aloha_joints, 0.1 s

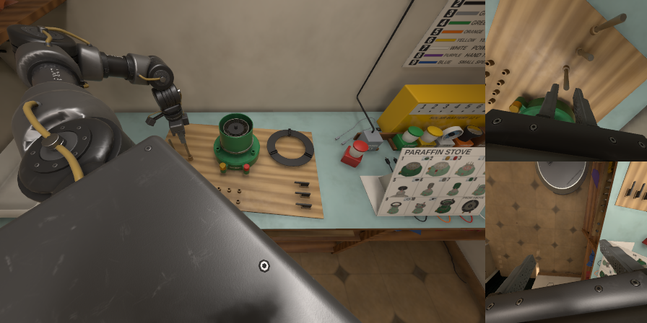R joints 133 43 -113 139 -72 26 -148, 374 -274 444, 0 0 -100, 48 88 0, 110. L joints 96 87 -124 102 -62 -5 74, 319 604 171, 0 0 -100, 50 87 0, 26. Torso joints 895. Base. Head 43 56. Camera 102 49 779, 41 39 -82, 69 -73 0
[1.669, 1.519, -2.163, 1.775, -1.088, -0.093, 1.284, 0.24, 2.326, 0.755, -1.976, 2.419, -1.260, 0.453, -2.587, 1.00, 0.895, 0.000, 0.000, 0.000, 0.758, 0.970]

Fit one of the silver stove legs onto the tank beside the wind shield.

[1.666, 1.518, -2.164, 1.773, -1.083, -0.093, 1.284, 0.24, 2.325, 0.755, -1.976, 2.418, -1.260, 0.453, -2.589, 1.00, 0.894, 0.000, 0.000, 0.000, 0.758, 0.970]
